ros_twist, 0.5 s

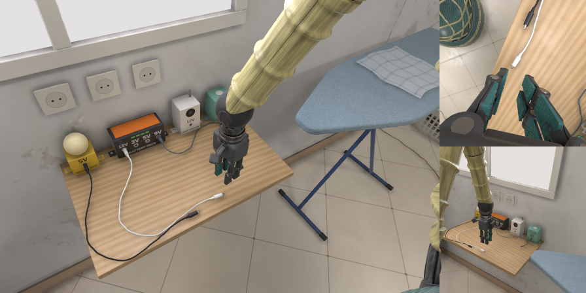R 572 -281 106, 0 -1 -100, 98 -21 0, 28. Camera 314 155 752, 38 -57 -73, -80 -60 6

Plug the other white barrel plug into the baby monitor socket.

twist: {linear: {x: 0.022, y: 0.060, z: -0.070}, angular: {x: 0.00, y: 0.00, z: -0.33}}
gripper: {position: 0.028}
